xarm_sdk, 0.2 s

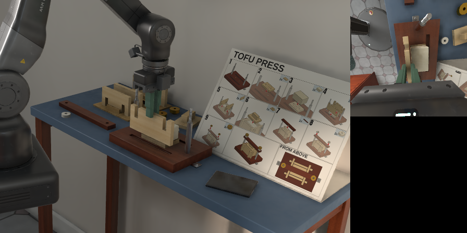R 451 -32 123, 1 0 -100, 94 35 1, 11. Camera -157 -1283 698, 44 81 -39, 89 -45 7
arm.set_servo_cartesian([451.3, -32.0, 122.9, 179.6, 0.0, 110.3])
arm.set_gripper_position(86)

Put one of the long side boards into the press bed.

arm.set_servo_cartesian([451.8, -31.9, 118.2, 179.5, 0.0, 110.3])
arm.set_gripper_position(0)
